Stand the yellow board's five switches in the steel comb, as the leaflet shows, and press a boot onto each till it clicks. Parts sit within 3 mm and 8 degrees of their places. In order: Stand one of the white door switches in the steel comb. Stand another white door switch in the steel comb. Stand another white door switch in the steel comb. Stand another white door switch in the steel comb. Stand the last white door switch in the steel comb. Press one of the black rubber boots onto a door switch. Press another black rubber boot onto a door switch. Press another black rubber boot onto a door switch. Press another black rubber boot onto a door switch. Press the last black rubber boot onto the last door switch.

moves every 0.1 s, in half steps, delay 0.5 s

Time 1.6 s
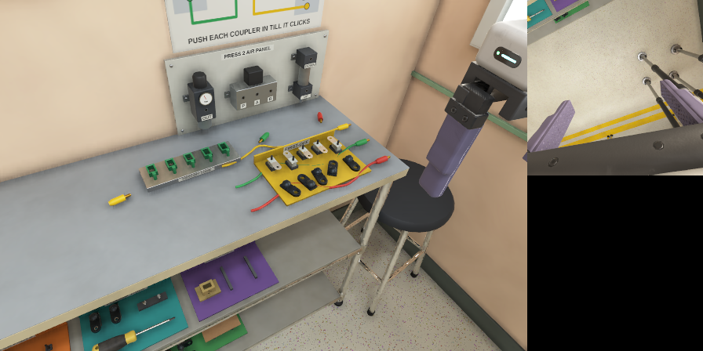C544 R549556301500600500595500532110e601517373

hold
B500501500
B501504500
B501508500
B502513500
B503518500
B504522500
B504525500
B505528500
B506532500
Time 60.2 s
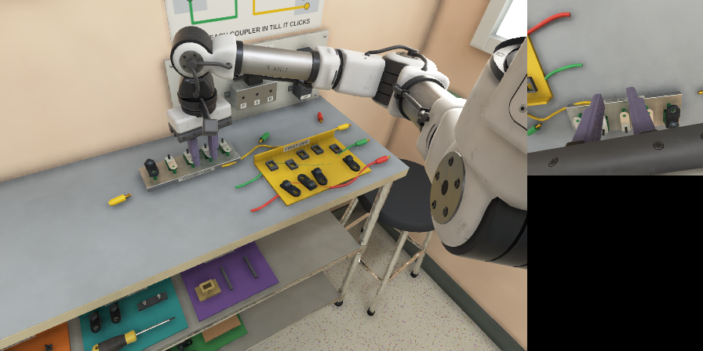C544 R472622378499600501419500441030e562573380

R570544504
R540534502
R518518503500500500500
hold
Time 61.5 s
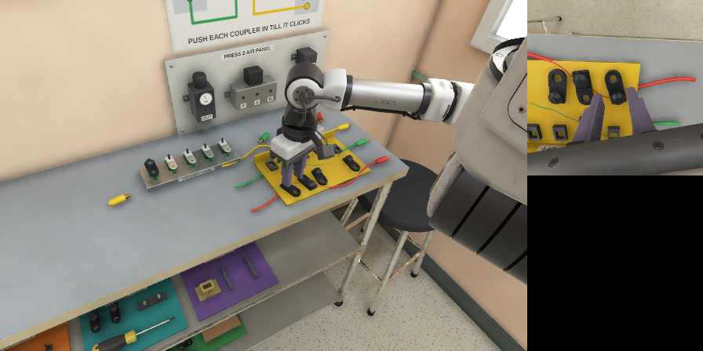C544 R516637380500600500429500430030e605577360

hold
hold
R500500500500500500470
hold
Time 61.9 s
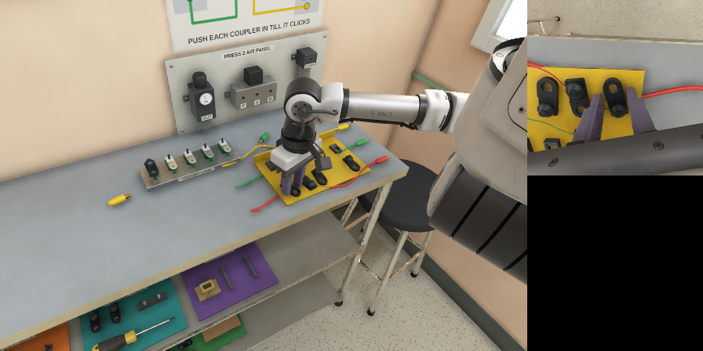C544 R516643379500600500429500430030e604580360

hold
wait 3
R500494500
R500482500
R500468500
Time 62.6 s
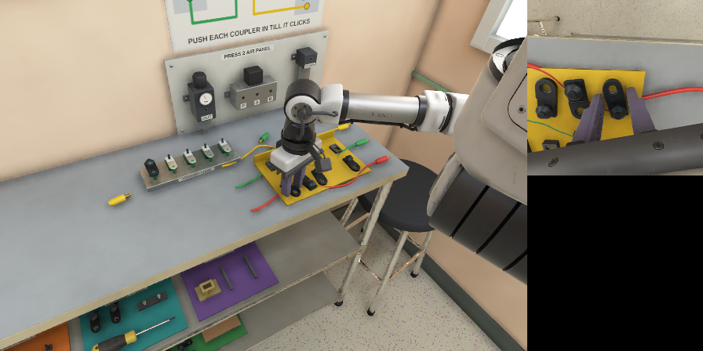C544 R516644379500600500429500430030e604580359

R500456500
R498460501
R500478500
hold
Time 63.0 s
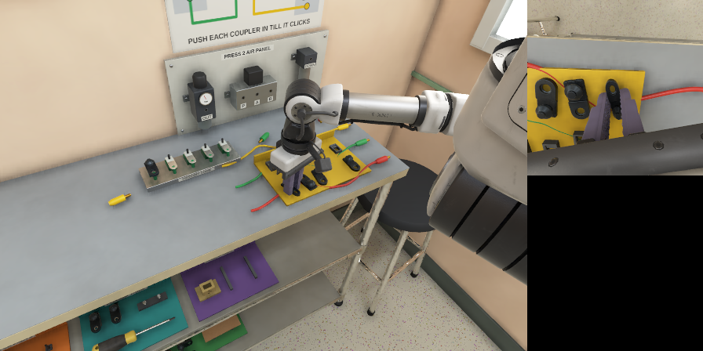C544 R516643379500600500429500430014e605580360

hold
hold
R474490495
R445478490500502500500e454502535
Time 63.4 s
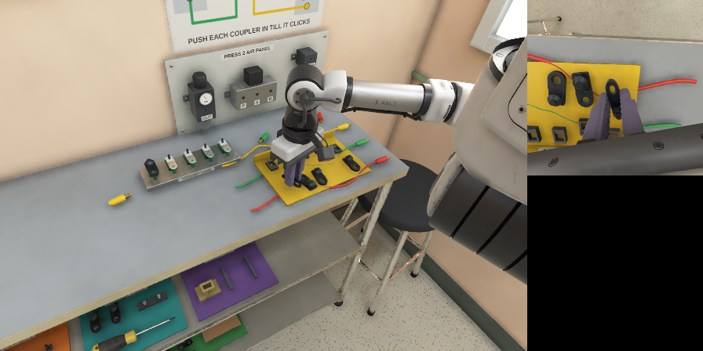C544 R516636379499600500429500430014e605576361

R414466486500506500500e424502552
R397460485500510500500e407496559
R381458486500512500500e387490563
R372464493502516499500e371492558
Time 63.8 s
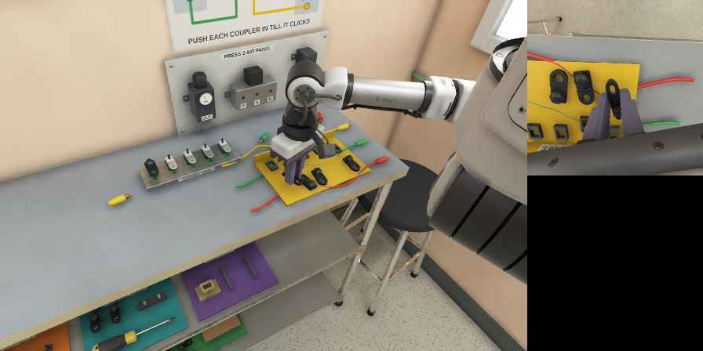C544 R516635379500600500429500430014e605576361

R366478505502516501500
R367490521501516502500
R370502539501516502500
R376510554502516501500
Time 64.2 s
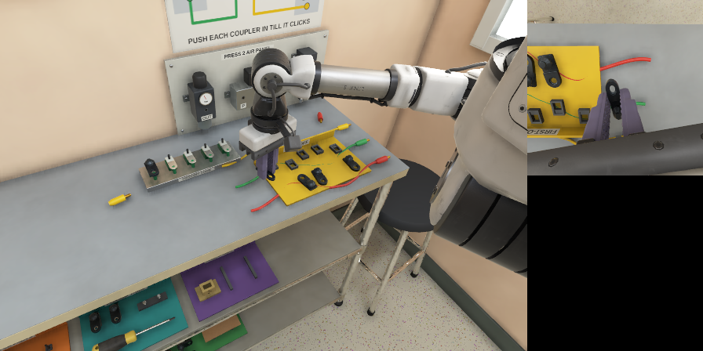C544 R498628376500600500425500433014e591576370

R390516558502514501500
R407520557501510502500
R432528546501506502500
R456532534502504501500
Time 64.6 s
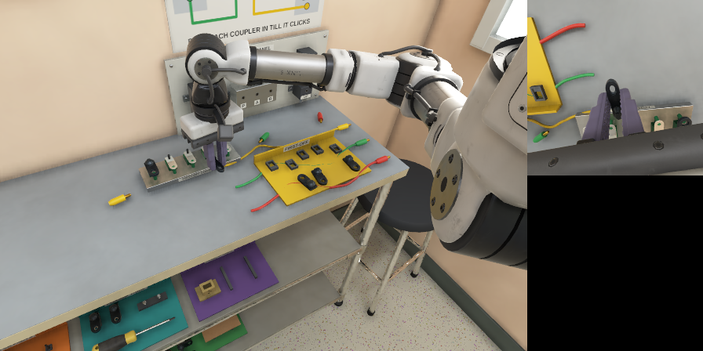C544 R471624378500600500418500442014e565574379

R479524519
hold
hold
hold
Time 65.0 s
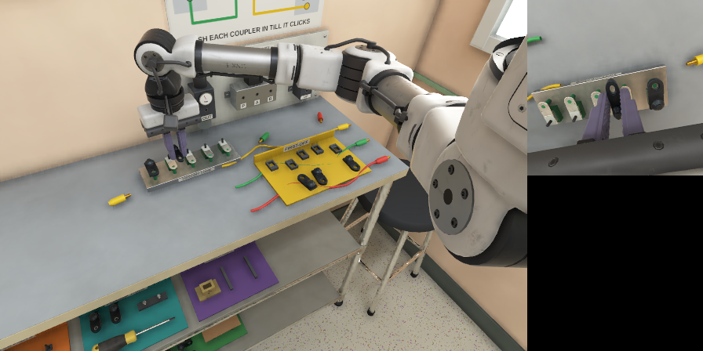C544 R450627388500600500414500449014e542572381

hold
R502510501
R502518499
R500520500
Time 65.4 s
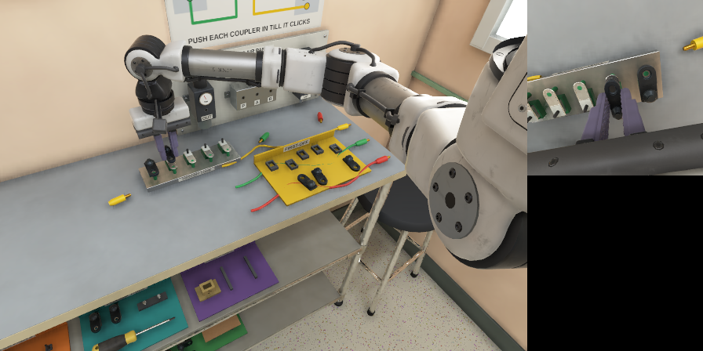C544 R445631391499600501413500451017e535573380

R500516500
R500514500
R500514500
R500510500
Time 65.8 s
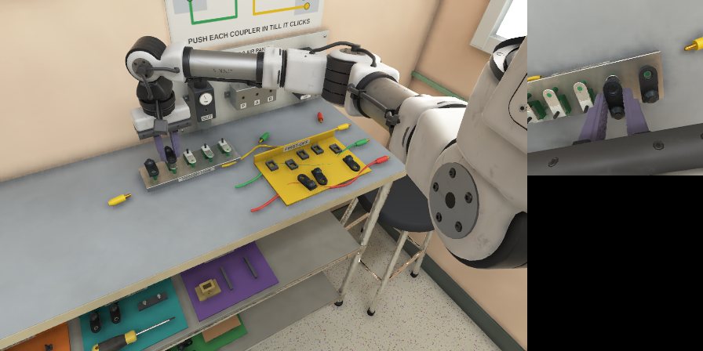C544 R446632391499600501413500450021e536573380

hold
hold
R500512500
R500522500
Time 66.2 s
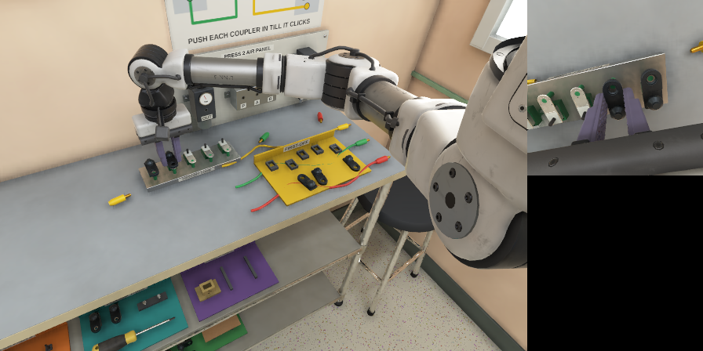C544 R446635391499600501413500451022e536575379

R500530500
R500536500
hold
R500532500
R500518500
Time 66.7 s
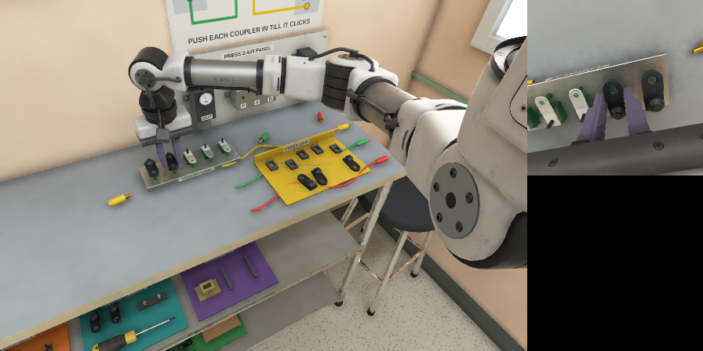C544 R445636391499600501413500451022e536575379

R500504500
R500502500
hold
hold
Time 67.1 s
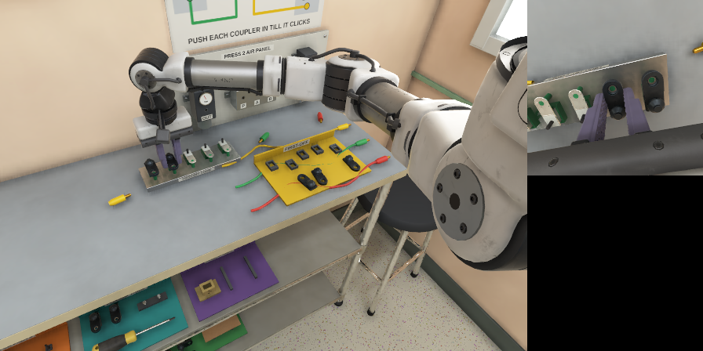C544 R445636391499600502413500451023e535576379

R500502500500500500510
R500502500500500500507
hold
hold
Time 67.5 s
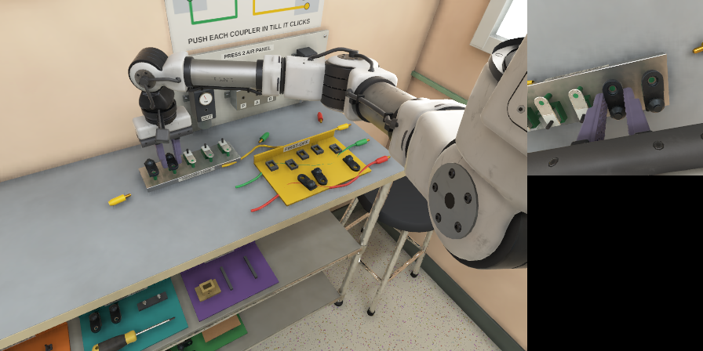C544 R445636391499600501413500450023e536575379

hold
hold
R500484500
R500456500e501486504
R515440487
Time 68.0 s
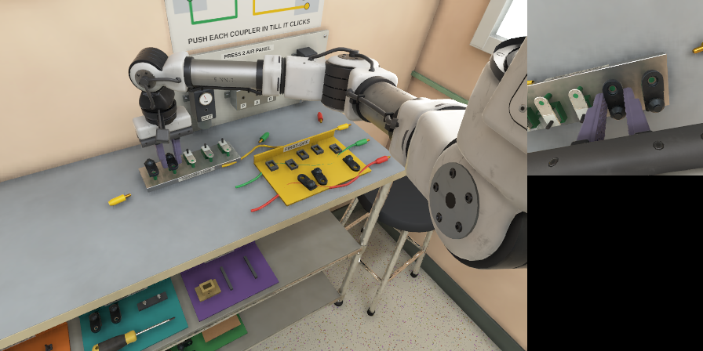C544 R445636391499600501413500451029e536575379

R540444465500498500500
R575456452
R606466449498496499500
R628476459498494499500
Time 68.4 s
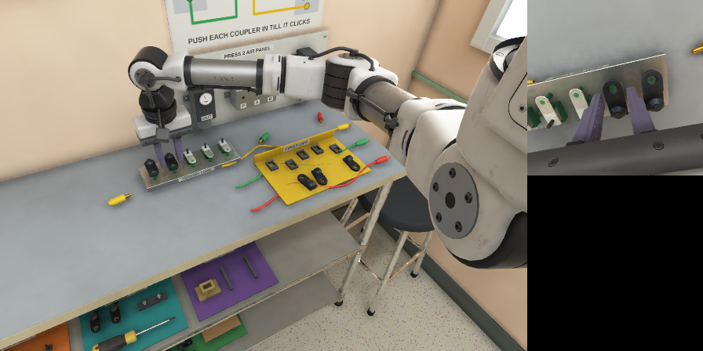C544 R445635391499600501413500450030e536575379

R639488475498492499500
R643500490498492499500e641514470
R646510500498492499500
R645520509498492499500
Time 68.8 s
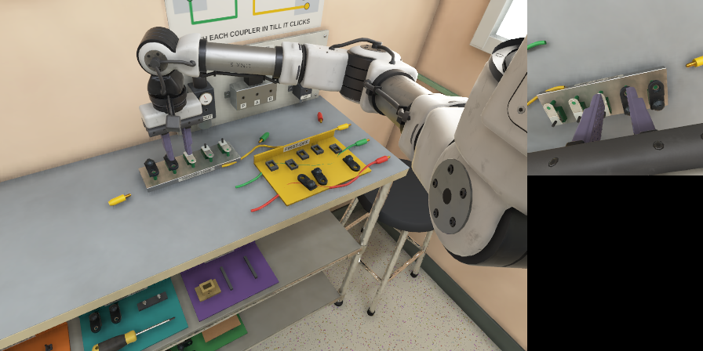C544 R453625386499600502414500450030e544572381

R641530518499492498500
R633538525500492500500
R621542528500494500500e599514428
R597544523498496499500
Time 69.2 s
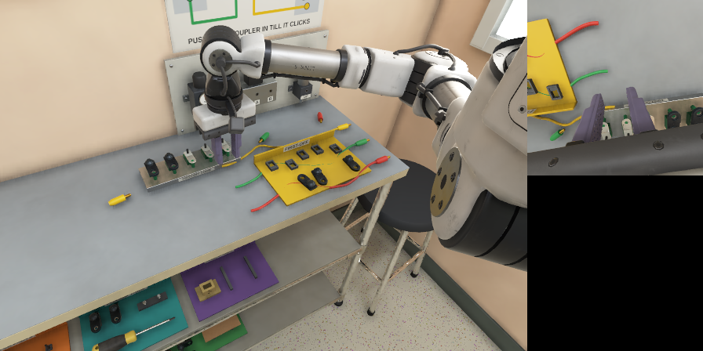C544 R484622380499600501416500445030e570573379

R568544517
R539534511
R516518506
R504504501
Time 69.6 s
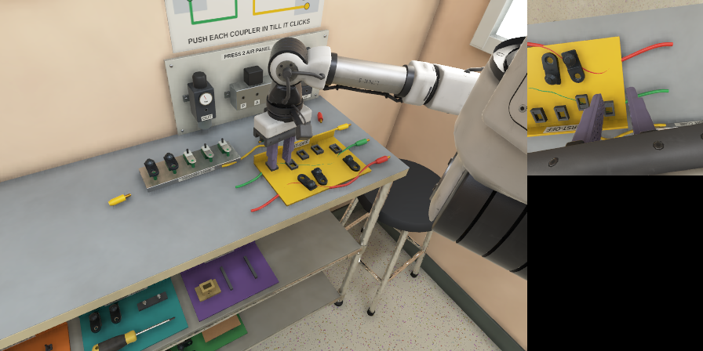C544 R511628385499600501420500440030e597575367

hold
hold
R498516501500498500500
R498532501
